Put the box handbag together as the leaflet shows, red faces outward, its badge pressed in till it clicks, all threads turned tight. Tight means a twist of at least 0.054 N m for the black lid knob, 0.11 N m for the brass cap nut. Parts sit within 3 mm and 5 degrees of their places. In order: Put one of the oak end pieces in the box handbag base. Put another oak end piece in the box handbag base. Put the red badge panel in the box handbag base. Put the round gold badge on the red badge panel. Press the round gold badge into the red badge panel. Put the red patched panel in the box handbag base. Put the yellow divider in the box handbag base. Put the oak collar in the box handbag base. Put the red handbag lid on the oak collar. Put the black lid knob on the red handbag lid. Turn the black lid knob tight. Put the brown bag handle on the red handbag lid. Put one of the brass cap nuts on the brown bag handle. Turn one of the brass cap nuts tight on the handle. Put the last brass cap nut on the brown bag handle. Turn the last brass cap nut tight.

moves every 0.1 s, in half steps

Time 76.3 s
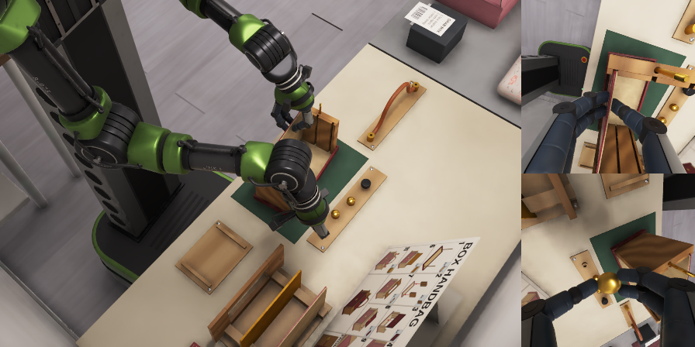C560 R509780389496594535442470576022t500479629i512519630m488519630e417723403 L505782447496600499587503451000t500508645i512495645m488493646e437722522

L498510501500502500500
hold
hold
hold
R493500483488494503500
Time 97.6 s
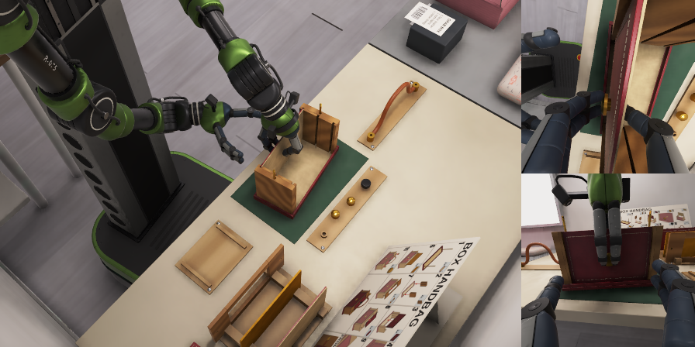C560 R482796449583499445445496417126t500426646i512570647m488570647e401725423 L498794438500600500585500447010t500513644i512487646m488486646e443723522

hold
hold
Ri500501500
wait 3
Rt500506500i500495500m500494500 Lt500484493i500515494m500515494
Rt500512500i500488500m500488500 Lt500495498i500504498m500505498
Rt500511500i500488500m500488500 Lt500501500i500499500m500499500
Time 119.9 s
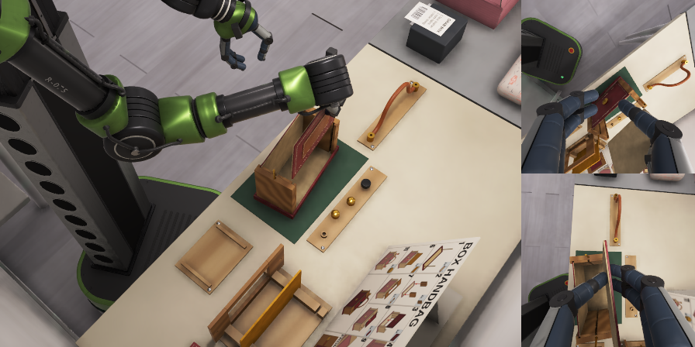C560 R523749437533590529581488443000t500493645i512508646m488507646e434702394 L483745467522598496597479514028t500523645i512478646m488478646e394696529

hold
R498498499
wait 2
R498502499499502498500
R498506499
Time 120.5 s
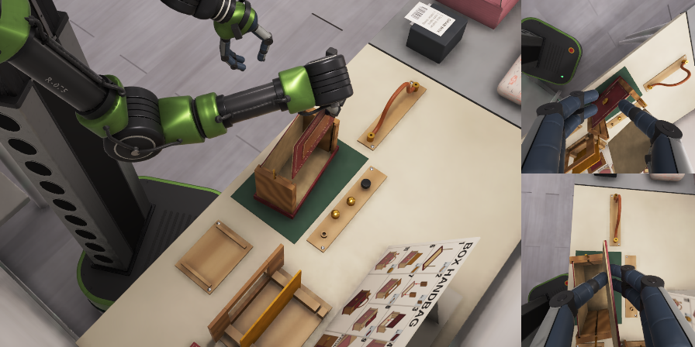C560 R523749437533590529581488443000t500493645i512508646m488507646e434702394 L483745467522598496597479514028t500523645i512478646m488478646e394696529

R498510499
R498510499
R498510499
R498510499
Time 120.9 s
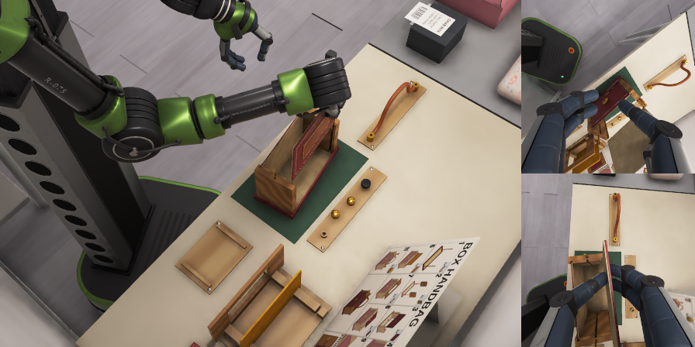C560 R523751437534590528581488443000t500493645i512508646m488507646e433703394 L483745467522598496597479514028t500523645i512478646m488478646e394696529

R498510499
R498508499
R498508499
R498508501
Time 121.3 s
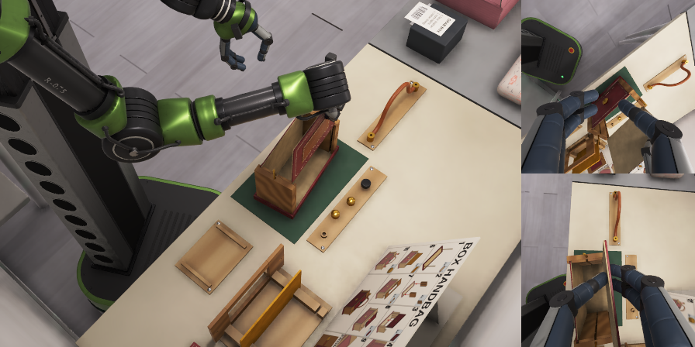C560 R523753436534590528581488443000t500493645i512508646m488507646e433703394 L483745467522598496597479514028t500523645i512478646m488478646e394696529

R498506501501500498500
R498504499503500497500
R495504497505500496500
R494504493507500496500
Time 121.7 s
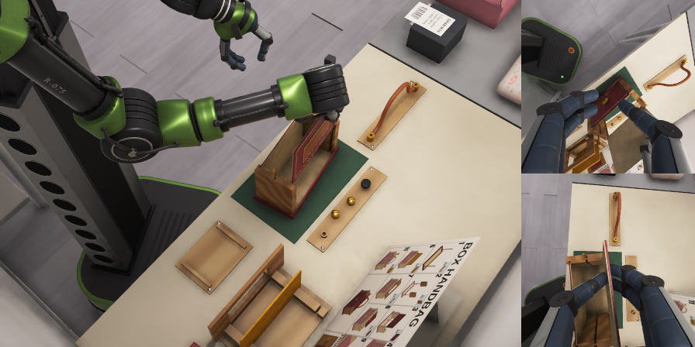C560 R523754436535589530581488442000t500493645i512508646m488507646e433703394 L483745467522598496597479514028t500523645i512478646m488478646e394696529

R494504493507500496500
R494504493505500496500
R495506495
R496506495
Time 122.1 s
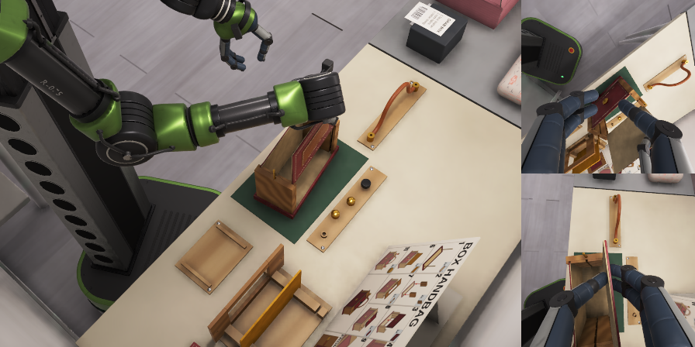C560 R522755436537587533581488442000t500493645i512508646m488507646e431704393 L483745467522598496597479514028t500523645i512478646m488478646e394696529

R497506497 L498498501
hold
hold
hold
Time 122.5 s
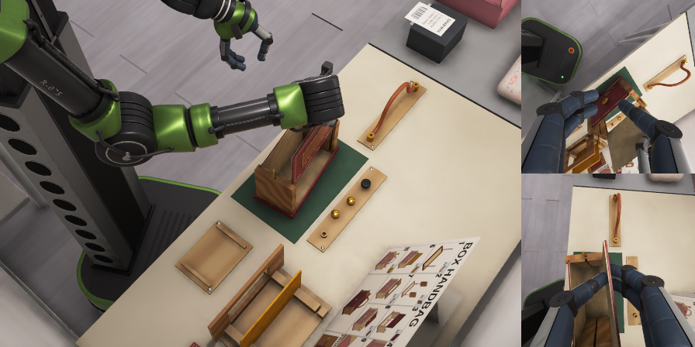C560 R522756435537587533581488442000t500493645i512508646m488507646e431704392 L483745467522598496597479514028t500523645i512478646m488478646e394696529

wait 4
R498520499
R498542501
R498562501t500523487m500478487
R498572501
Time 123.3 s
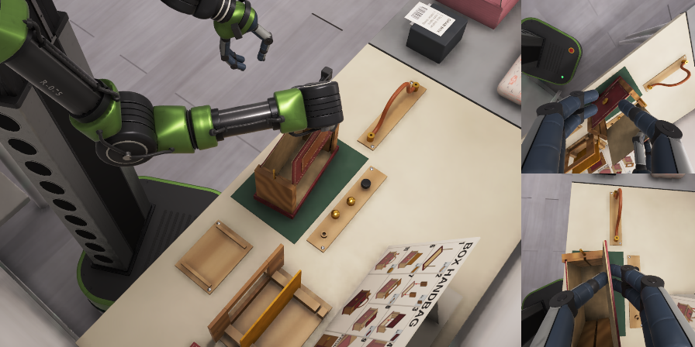C560 R522761435537587533581488442000t500493645i512508646m488507646e431704393 L483745467522598496597479514028t500523645i512478646m488478646e394696529

R498576499
R498578499
R496576499
R496572499
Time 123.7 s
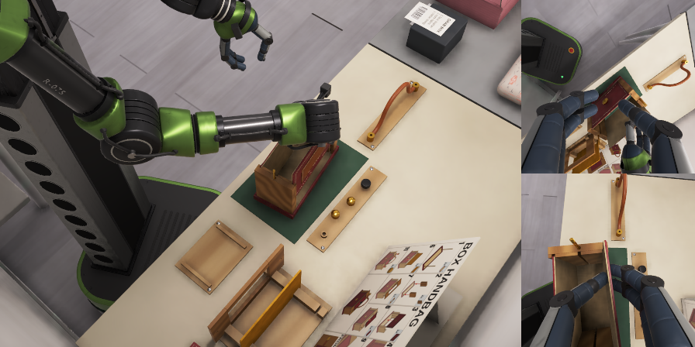C560 R522773435537587533581488442000t500493645i512508646m488507646e433703393 L483745467522598496597479514028t500523645i512478646m488478646e394696529

R498556499
R498538499502500499500
R498524499
R498516499
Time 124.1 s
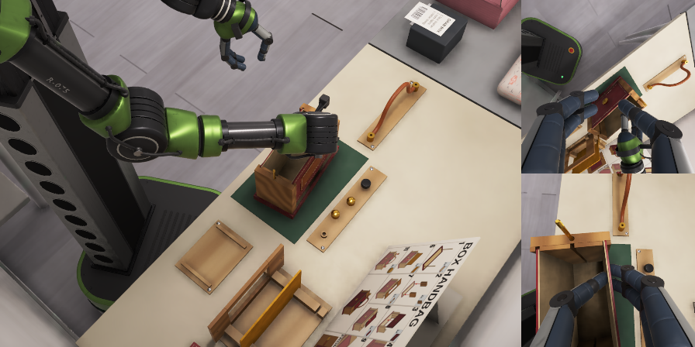C560 R522782435537587533581488442000t500493645i512508646m488507646e436702393 L483745467522598496597479514028t500523645i512478646m488478646e394696529

R498508501
hold
hold
hold
Rt500512494i500488495m500488494 L487512497499504502500
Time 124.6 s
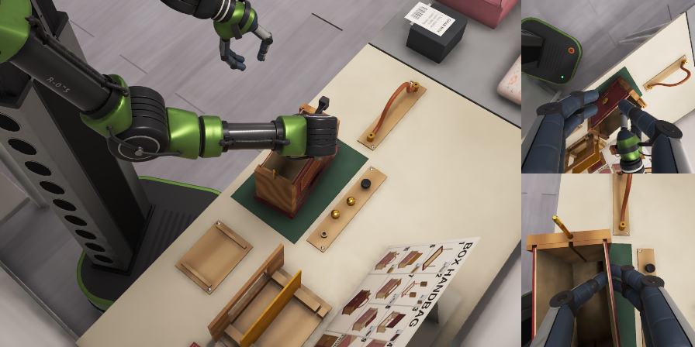C560 R522783436537587534581488442000t500493645i512508646m488507646e437701393 L482745467522598496597479514028t500523645i512478646m488478646e394696529

Rt500499500i500499500m500499500 L474526495495510505500
Rt500499500i500501500m500501500 L454546492490518509500
Rt500498500i500503500m500503500 L441560489486524510500
Rt500497500i500504500m500504500 L430570488485526513500
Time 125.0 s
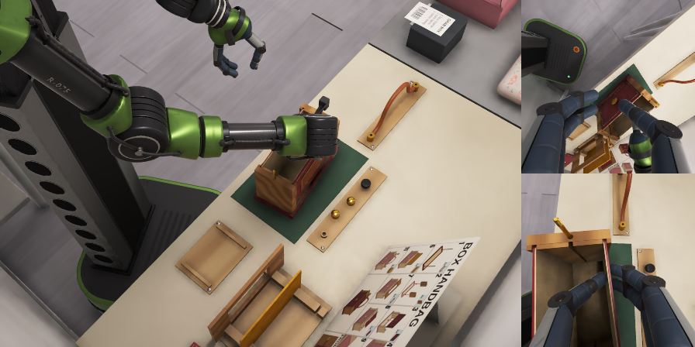C560 R522783435537587534581488442002t500490645i512510647m488510647e437701393 L477752466517598491598483507028t500523645i512478646m488478646e392693533

R496496499t500492500i500508500m500508500 L428572487485528513500
R492480492t500489500i500509500m500509500 L437564489487524512500
R485466483499498498500t500492500 L450550491490518509500
R480452472498496492500 L469530492493512506500
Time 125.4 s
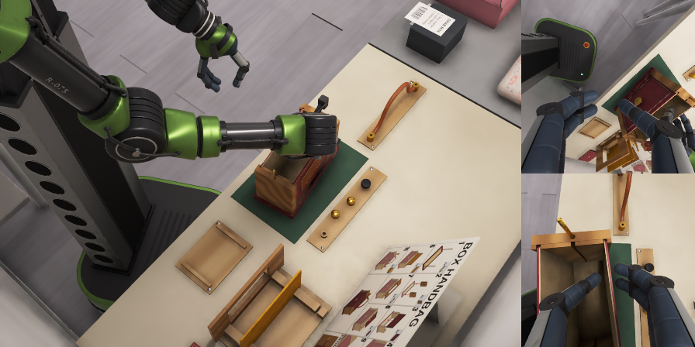C560 R521781435537587533581488442020t500480645i512518647m488518647e435702393 L467762464509598482599490494028t500523645i512478646m488478646e389689538

R478448458498494484500 L482514495
R487452437495486468500m500501500
R493462417491478453500
R501470398487470439500
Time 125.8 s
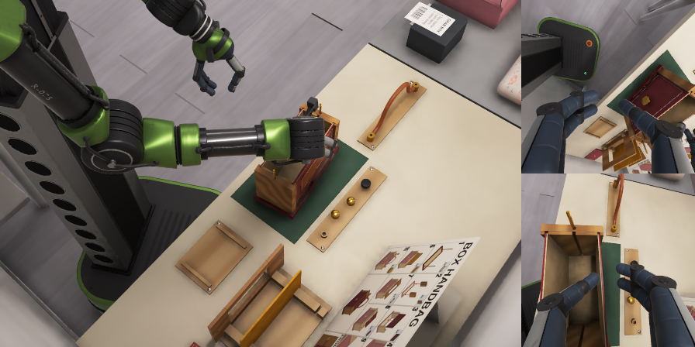C560 R520774426547581534582475448023t500479645i512520647m488520647e424706390 L465764463507598480599491491028t500523645i512478646m488478646e389689539

R503474385481464433500
R501476377474458430500
R498478374469454432500
R494480375461450436500
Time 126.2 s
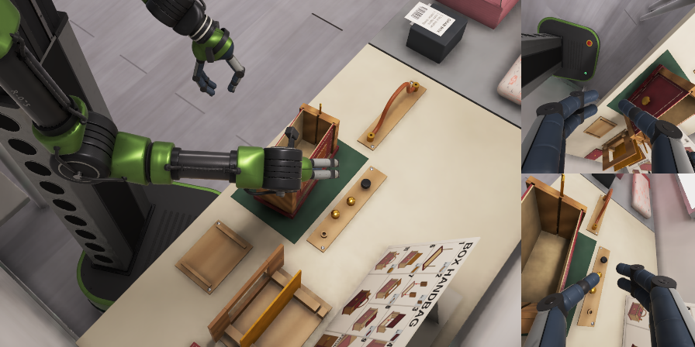C560 R521769407567563539574440471023t500479645i512520647m488520647e412708386 L465764463507598480599491491028t500523645i512478646m488478646e389689539

R490482376455446442500
R486486382451444449500
R480488385446442457500
R478492390444440464500
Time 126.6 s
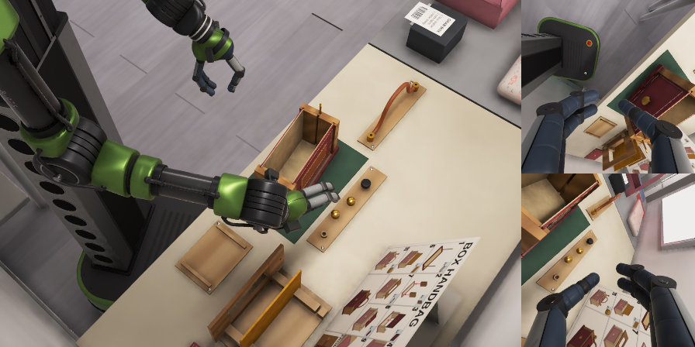C560 R519766387571553546555417511023t500479645i512520647m488520647e407709386 L465764463507598480599491491028t500523645i512478646m488478646e389689539

R475494395443440468500
R472496400441438475500
R469498405440436479500
R466500410438436486500
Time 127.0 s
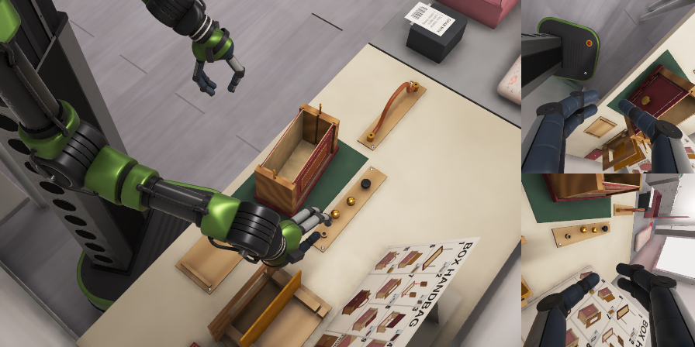C560 R515765370562558553529420553023t500479645i512520647m488520647e406709385 L465764463507598480599491491028t500523645i512478646m488478646e389689539

R464502415440436492500
R461504421439434496500
R460506424440434502500
R457508429440432507500
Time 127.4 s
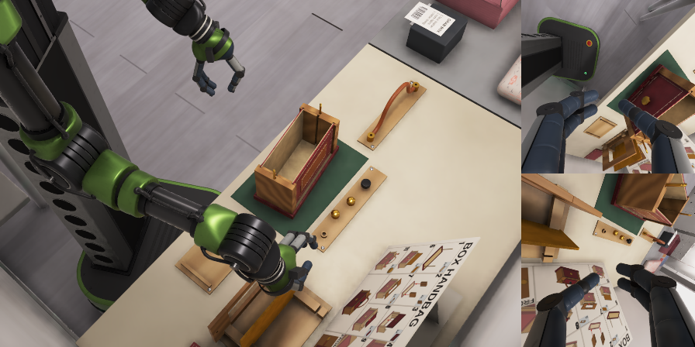C560 R508767357545574551501443582023t500479645i512520647m488520647e407709384 L465764463507598480599491491028t500523645i512478646m488478646e389689539

R454510432441432510500
R451512437442432516500
R450512441445432519500
R449514444446432523500
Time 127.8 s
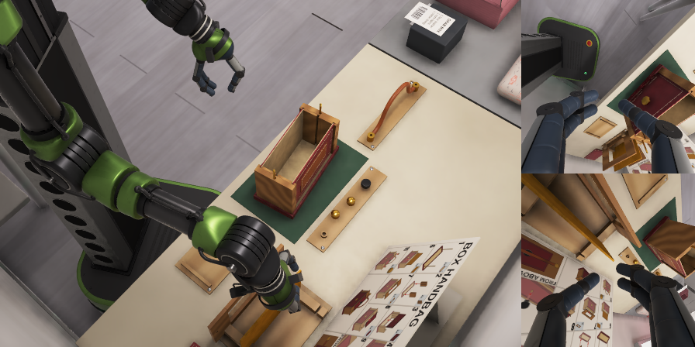C560 R500769346521591537470471591023t500479645i512520647m488520647e408709383 L465764463507598480599491491028t500523645i512478646m488478646e389689539

R448516446449432525500
R445520451450432529500
R445520453452436530500
R449518460459442530500
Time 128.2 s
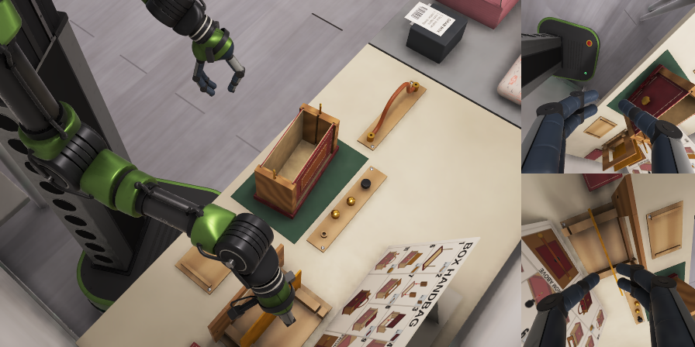C560 R492772338500599516443487581023t500479645i512520647m488520647e406709384 L465764463507598480599491491028t500523645i512478646m488478646e389689539

R458514468465454524500
R472510481478470517500
hold
hold
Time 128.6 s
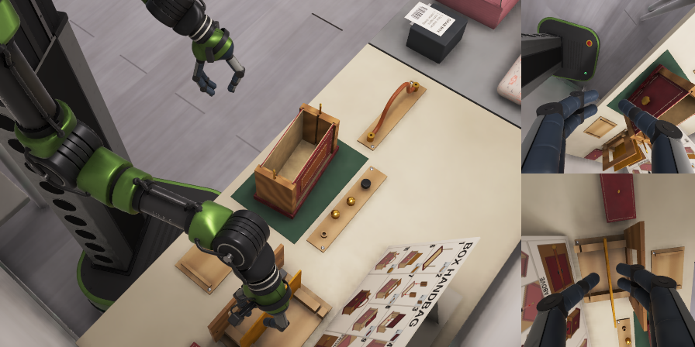C560 R486774332485599496425492566023t500479645i512520647m488520647e404709385 L465764463507598480599491491028t500523645i512478646m488478646e389689539

hold
hold
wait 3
L501500502
hold
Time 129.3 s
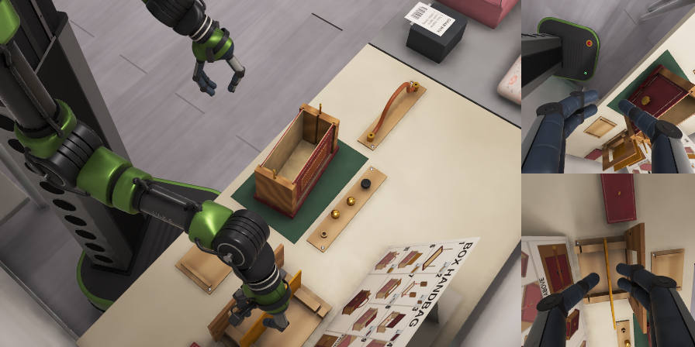C560 R485774332485599495425492566023t500479645i512520647m488520647e404709385 L465764463507598480599491491028t500523645i512478646m488478646e389689539

hold
hold
hold
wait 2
R498512499
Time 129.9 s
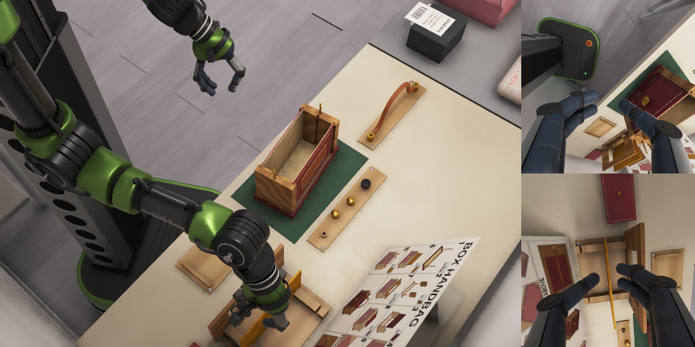C560 R485774332485599495425492566023t500479645i512520647m488520647e404709385 L465764463507598480599491491028t500523645i512478646m488478646e388689538

R496524499
R493532498
R494532500
R493530498
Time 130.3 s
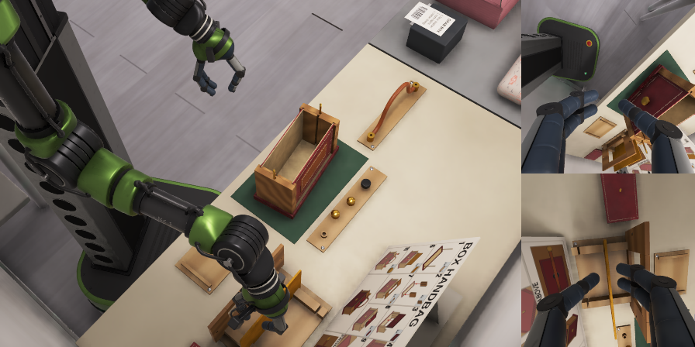C560 R485779332485599495425492566023t500479645i512520647m488520647e404709385 L465764463507598480599491491028t500523645i512478646m488478646e388689538

R494530500
R493530498
R496528499
R496518499
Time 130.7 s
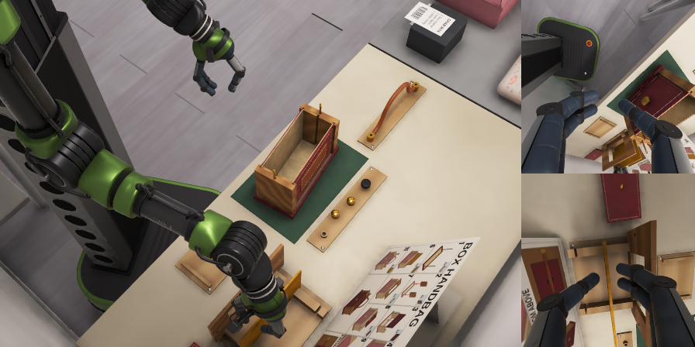C560 R484784332485599495425492566023t500479645i512520647m488520647e405709385 L465764463507598480599491491028t500523645i512478646m488478646e388689538

hold
hold
R498502501
hold
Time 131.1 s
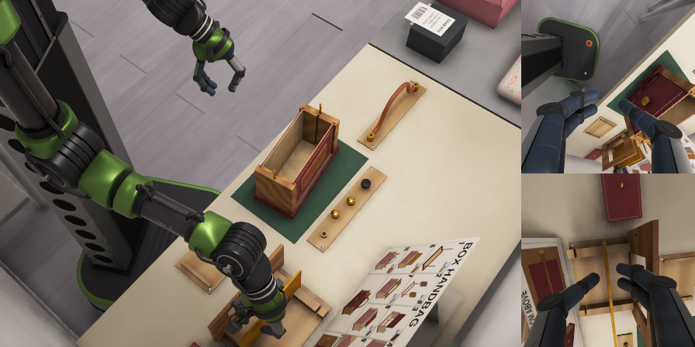C560 R484785332485599495425492566023t500479645i512520647m488520647e405709385 L465764463507598480599491491028t500523645i512478646m488478646e388689538

hold
Rt500504500i500494500m500495500
hold
Rt500504500i500494500m500495500
Rt500504500i500494500m500495500
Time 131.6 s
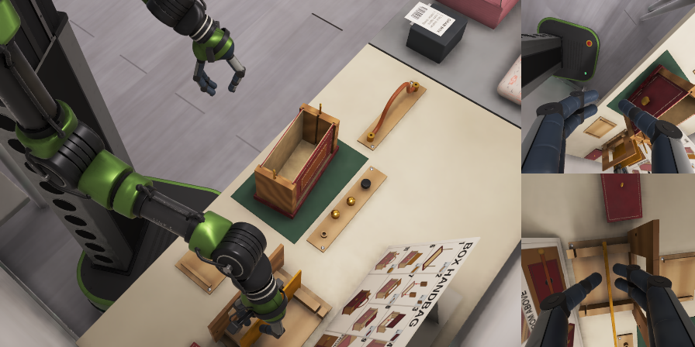C560 R484785332485599495425492566015t500483645i512514647m488516647e405709385 L465764463507598480599491491028t500523645i512478646m488478646e388689538

Rt500504500i500494500m500495500
Rt500504500i500494499m500495500
Rt500504500i500494499m500495500
Rt500504500i500495500m500495500
